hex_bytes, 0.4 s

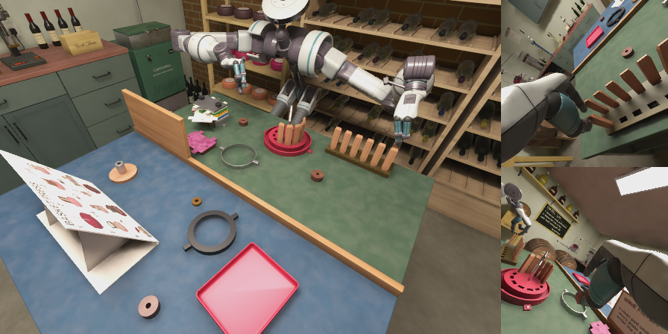R -34 466 1041, 23 71 -67, 22 -71 -67, 24, tips 21 27 153, 22 89 154, 8 54 93. L 561 518 728, 20 96 -21, 53 7 85, 8, tips 22 -38 153, 24 -79 155, 9 -54 92. Base. Camera 660, 1 67 74, 100 -1 0

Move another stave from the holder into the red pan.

800800800800800800CD880080080080080080080080080085A816907800800800FF67FE7BF800801833800800800800800800800
